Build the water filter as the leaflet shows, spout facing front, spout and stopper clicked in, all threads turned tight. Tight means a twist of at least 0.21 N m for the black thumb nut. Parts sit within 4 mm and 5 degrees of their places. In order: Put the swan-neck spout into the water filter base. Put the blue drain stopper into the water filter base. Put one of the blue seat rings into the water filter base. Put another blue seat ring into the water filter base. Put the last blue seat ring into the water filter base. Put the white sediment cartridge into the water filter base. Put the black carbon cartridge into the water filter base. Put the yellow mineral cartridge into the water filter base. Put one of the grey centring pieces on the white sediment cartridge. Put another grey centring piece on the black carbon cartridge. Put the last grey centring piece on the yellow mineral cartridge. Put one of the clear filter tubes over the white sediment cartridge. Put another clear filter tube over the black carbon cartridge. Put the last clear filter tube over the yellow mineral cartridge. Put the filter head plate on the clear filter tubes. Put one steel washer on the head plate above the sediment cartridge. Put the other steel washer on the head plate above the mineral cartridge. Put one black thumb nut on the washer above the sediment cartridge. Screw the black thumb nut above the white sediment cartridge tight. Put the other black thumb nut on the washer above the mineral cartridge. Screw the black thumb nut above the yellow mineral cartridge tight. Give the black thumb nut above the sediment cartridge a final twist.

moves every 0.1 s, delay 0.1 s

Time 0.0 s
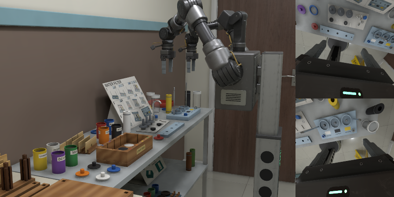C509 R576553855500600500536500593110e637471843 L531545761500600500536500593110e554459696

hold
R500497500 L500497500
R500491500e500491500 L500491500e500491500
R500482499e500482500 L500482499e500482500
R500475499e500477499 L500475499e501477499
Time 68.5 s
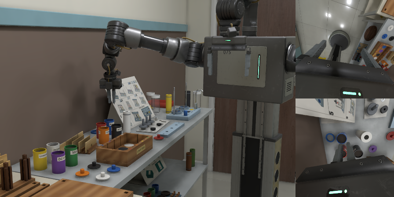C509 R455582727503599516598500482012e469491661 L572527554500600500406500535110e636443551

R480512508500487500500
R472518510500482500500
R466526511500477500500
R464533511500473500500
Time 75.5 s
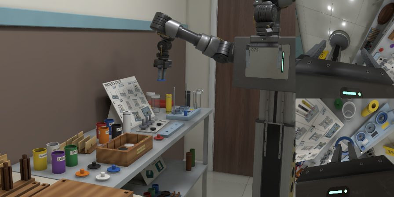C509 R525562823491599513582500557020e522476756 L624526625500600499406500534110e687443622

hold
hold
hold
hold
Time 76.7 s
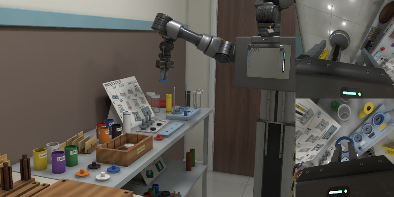C509 R528564826491599513583500555020e524477760 L625527627500600500406500534110e690443625

R528523520500510500500
R531528522500512500500
R531533523500513500500
R530535522500513500500
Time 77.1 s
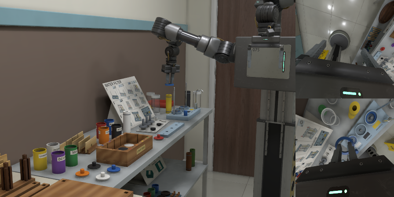C509 R540573834493599514590500543020e523483772 L626526627500600500406500534110e690443625

R528537520500513500500
R526540518500513500500
R523543515500513500500
R518543512501512500500
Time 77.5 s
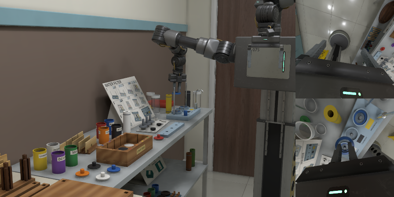C509 R552589843496599515597500524020e524494788 L626526627500600500406500534110e690443625

R513540509501510500500
R508535505500508500500
R505527502500505500500
R502517501501502500500
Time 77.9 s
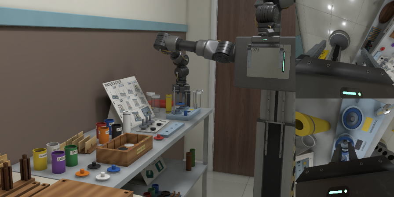C509 R558607847498599515600500509020e527503798 L626526627500600500406500534110e690443625

R500508500
R500502500
hold
hold
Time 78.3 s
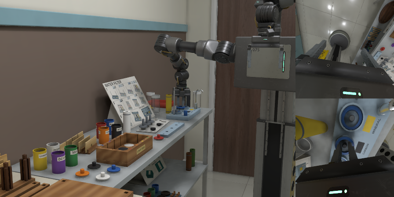C509 R558612848499599516600500507020e527505800 L626526627500600500406500534110e690443625

hold
R500501499
R499502498
R499503499
R500504500
R501506500
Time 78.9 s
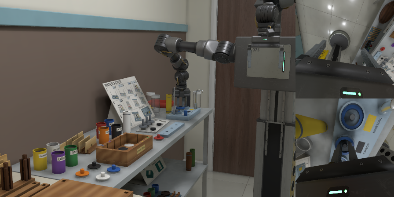C509 R558613847499599516600500507020e527505800 L626526627500600500406500534110e690443625

R500506500
R500506500
R500509500
R499501501500500500500
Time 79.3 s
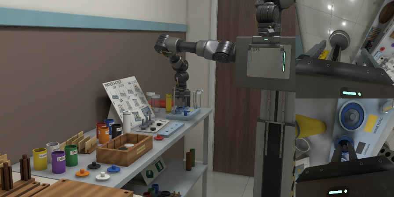C509 R558614847499599517600500508020e528506800 L626527627500600500406500534110e690443625

R500499501499500500500
hold
hold
hold
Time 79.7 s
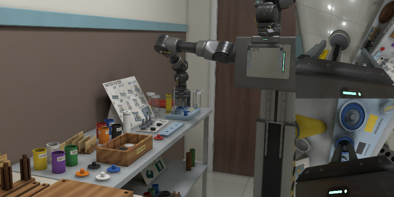C509 R558614848499599516600500508020e528506800 L626526627500600500406500534110e690443625

hold
R500499499
R500495499
R500491499
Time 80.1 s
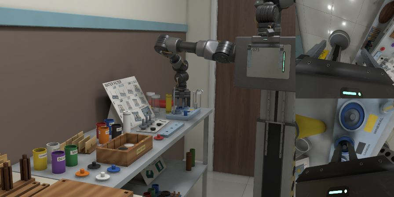C509 R558614847499599516600500508020e528506800 L626526627500600500406500534110e690443625

hold
R501497500
hold
hold
